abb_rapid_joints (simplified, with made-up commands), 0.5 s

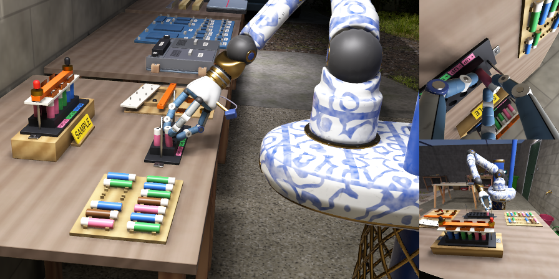R joints 93 55 58 138 81 0 -166, 437 -104 69, 59 37 -72, 60 40 69, 22, tips 0 -29 146, 14 5 151, -13 5 151. Torso joints 590. Base. Camera 269 1100 557, 6 -92 -39, -99 -9 5
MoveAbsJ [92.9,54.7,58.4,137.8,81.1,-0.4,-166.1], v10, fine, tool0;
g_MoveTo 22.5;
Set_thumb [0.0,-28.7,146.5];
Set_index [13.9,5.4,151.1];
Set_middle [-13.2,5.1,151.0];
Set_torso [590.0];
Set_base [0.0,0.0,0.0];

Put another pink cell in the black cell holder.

MoveAbsJ [78.8,41.6,48.2,136.5,70.0,4.0,-144.2], v150, fine, tool0;
g_MoveTo 7.6;
Set_thumb [0.0,-29.1,146.5];
Set_index [1.2,3.0,146.2];
Set_middle [-0.6,2.2,145.4];
Set_base [0.0,-0.1,0.0];
